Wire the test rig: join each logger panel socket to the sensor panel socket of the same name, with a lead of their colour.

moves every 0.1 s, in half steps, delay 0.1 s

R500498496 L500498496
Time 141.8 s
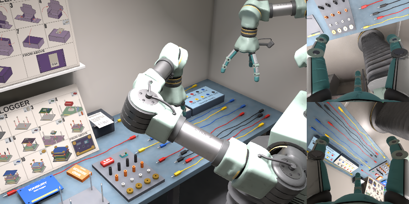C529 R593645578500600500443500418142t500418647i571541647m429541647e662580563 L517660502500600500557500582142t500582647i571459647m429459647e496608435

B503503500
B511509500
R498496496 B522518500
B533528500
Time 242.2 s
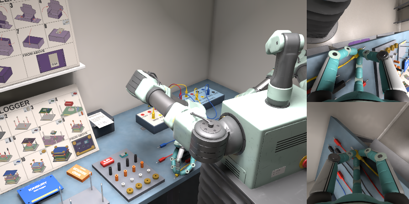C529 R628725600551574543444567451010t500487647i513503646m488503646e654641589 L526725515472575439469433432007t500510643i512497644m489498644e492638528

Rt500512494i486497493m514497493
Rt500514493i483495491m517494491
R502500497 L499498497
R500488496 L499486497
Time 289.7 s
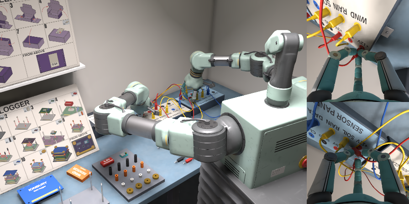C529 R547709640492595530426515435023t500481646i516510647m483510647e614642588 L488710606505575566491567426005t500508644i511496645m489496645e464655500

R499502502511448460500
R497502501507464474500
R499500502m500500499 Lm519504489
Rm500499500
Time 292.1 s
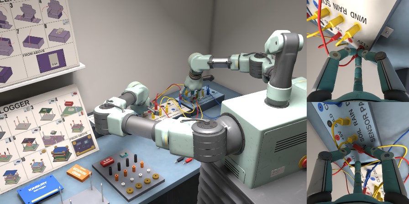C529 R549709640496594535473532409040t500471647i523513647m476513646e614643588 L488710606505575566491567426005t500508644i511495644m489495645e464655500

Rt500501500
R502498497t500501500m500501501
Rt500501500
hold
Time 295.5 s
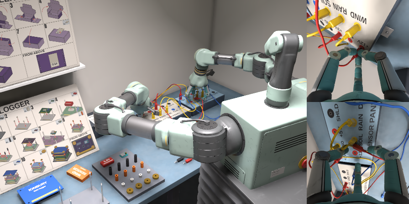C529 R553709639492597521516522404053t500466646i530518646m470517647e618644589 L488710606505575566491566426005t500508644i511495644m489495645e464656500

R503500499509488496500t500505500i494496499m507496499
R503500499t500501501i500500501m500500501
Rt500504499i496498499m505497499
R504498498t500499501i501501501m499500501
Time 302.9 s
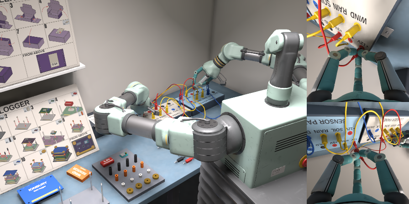C529 R553692639438578512422442476002t500497644i511505646m489504646e647644590 L488710606505575566491566426005t500508644i511495644m489495644e464655500

R493534503475528510500
R494532501490514505500
R498524499
R499512497
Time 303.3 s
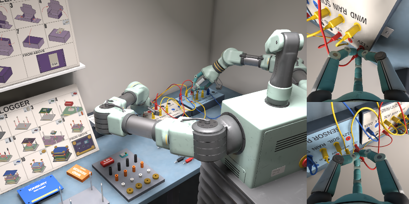C529 R552698640435575511424435498002t500497644i511505646m489504646e646648590 L488710606505575566491566426005t500508644i511496644m489495644e464655500

R501502498
hold
hold
hold
R498512499
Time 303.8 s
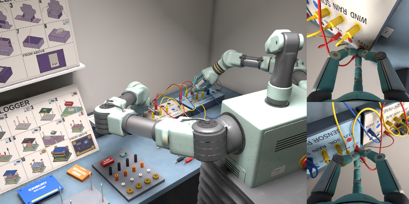C529 R552699640435575512424435498002t500497644i511505646m489504646e646649590 L488710606505575566491566426005t500508644i511496644m489495644e464655500

R497526498
R497534498
R498528499
R501518498500500500500
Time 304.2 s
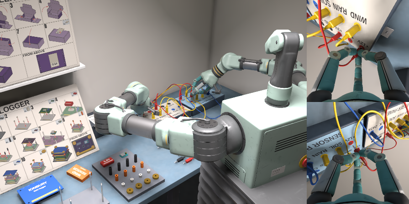C529 R551704640435575512424435498002t500497644i511505646m489504646e645651590 L488710606505575566491566426005t500508644i511496644m489495644e464655500

R501512498
R499510497
R499516497
R499522497
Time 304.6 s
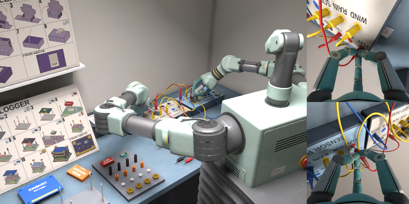C529 R551707640435575512424435498002t500497644i511505646m489504646e645653590 L488710606505575566491566426005t500508644i511496644m489495644e464655500

R502524497e488512500
R502522497
hold
hold
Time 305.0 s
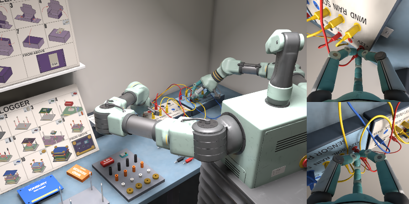C529 R551709640434574512425434498002t500498643i511506646m489504646e645655590 L488710606505575566491566426005t500508644i511496644m489495644e465655500

R499504497t500510494i479489486m521490487 L503500499t500497498i476507484m524507484
R499500494t500514491i475486481m525488482 L504496498t500494497i478509486m522509486
R499498494t500507495i481490487m519491488 Lt500498499i492503496m508503496
Rt500494501i494497496m506499497 Lt500501500i501499500m499499500
Rt500485503i503503500m497504500 L502496497t500503500i502498500m498498500
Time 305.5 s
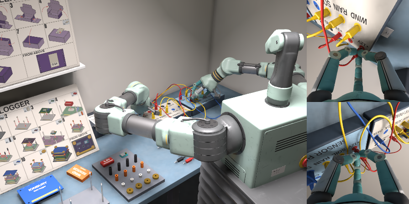C529 R551709640435575512425434498002t500498643i511505646m489504646e645654590 L488710606505575566491566426005t500508644i511496644m489496644e465655500

Rt500484504i505505501m496506501 Lt500504500i503497500m497498500
Rt500486503m496507501
Rt500495501m497505501
Ri501501500m499501500 Li499500500m500499500
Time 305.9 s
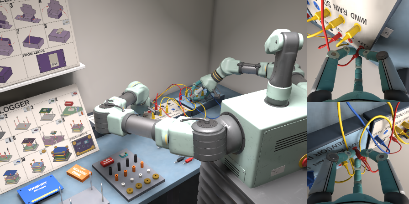C529 R551709640435575512424435498019t500482647i515508647m485508646e645654590 L488710606505575566491566425012t500511644i514494644m486494645e464655500

R502494497t500501500 L501494498t500504501i500499501m500498501
R501484498496500500500 L501484498t500505502i501498501
R498474499493500500500 L501472498i503497502m498497502
R497470501492500502500 L499468497t500503501i501498501m499498501
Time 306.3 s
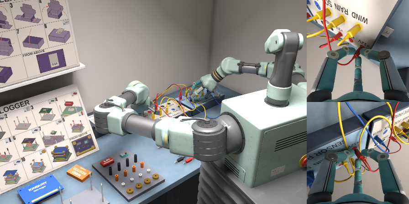C529 R551708640435575511424435499021t500482647i516509647m484510646e645654590 L489709606505575566491566426016t500516645i515492645m485492646e464655500

R496474500493500500500t500505500i496498500m503498500 L499474497t500498501i498500501m502500501
Rt500506500i496497500m504497500 Lt500497501i497502501m504502501
Ri496497500 Li496502500m504502500
Rt500506500i495497500m504497500 Lt500495500i496503500m505503500
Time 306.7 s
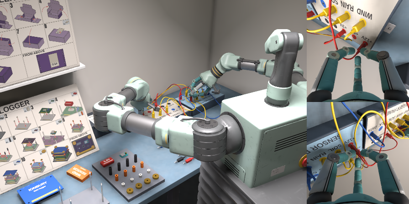C529 R550705641435575507424435501013t500487647i512507647m487508647e643652590 L488705606505575566491566425014t500514647i513492647m487492647e464652500

Rt500506500i495497500m504498500 Lt500495500i495503500m505503500
R502496497t500506500i495497500m504498500 Lt500495500m505503500
Rt500500499i499500499m504498500 Lt500500499i495503500m505503500
Ri500500499m504497500 Lt500501499i495503499m502501499
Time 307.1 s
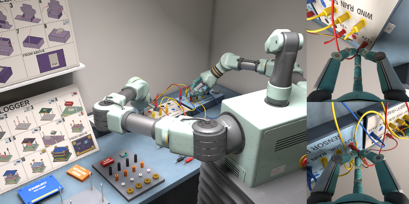C529 R551705641435576507424435501005t500491648i509505648m490506647e643652590 L488705606505575566491566425005t500510647i510495647m491495648e464652500

Rm505497500 Lt500498499i498501499m503502498
Rt500508497i491495496m508496496 Lt500492497i491505494m510506494
Rt500510497i489495495m508496494 Lt500491496i490505493m512506493
R499500497i488494494m508496493 L501500498t500492497
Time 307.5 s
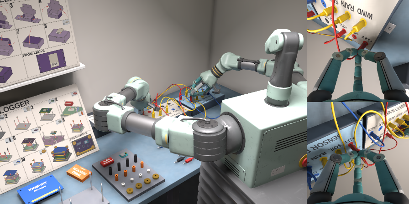C529 R551705641435575508424435501002t500492646i509504647m493504647e643652590 L488705606505575566491566426002t500508646i508496647m491496647e464652500

R499504497t500505498i491496496m506497496 L500504500t500496498i493503496m509504495
R499514497 L499512497
R504524498 L500524496i493504496
R507536497m506496496 L500536493
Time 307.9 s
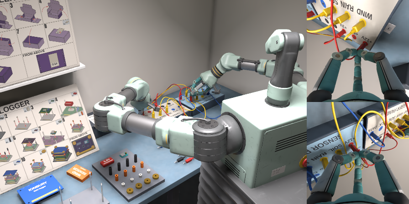C529 R551705641434575508425434501000t500495645i508505647m492505646e643652590 L488705606505575566491566426001t500507645i508495647m492495647e464653500

R508546498 L499546490t500497499
R508550498 L498548492i492505496m509506495
R508556498 L500546493i493504496m508505496
R506552499 L500544496i493506496
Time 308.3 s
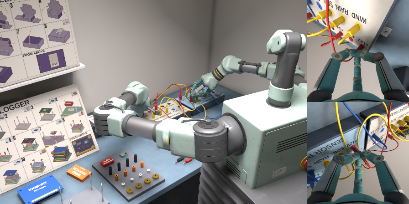C529 R552707640433574508426433501002t500498644i507509647m490508647e643655590 L488708605505573568491568427001t500504644i508493647m492493647e464655499

hold
Lm509510495
hold
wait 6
R494524501t500499500i493492496m507492496 L501524506t500501500i494508496m508509495
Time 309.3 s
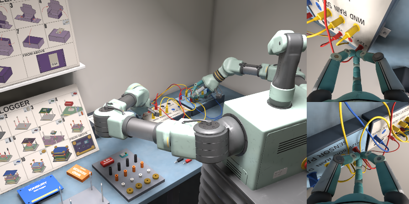C529 R552709640432573509427432501003t500498644i507510647m490509647e643657589 L488709604505572569491569428004t500504644i508490647m491490648e464657499

R490510501t500493502i499496498m502495498 L501510510t500507502i499504498m502505497
R487500502t500485502i506500499m495499499 L502498513t500514503i506500500m495501499
R487492502t500483502i510502500m492502500 L503490511t500515502i510498500m491498499
R491488499i511502501m491504501 L501486506t500511501i510497501m490496501
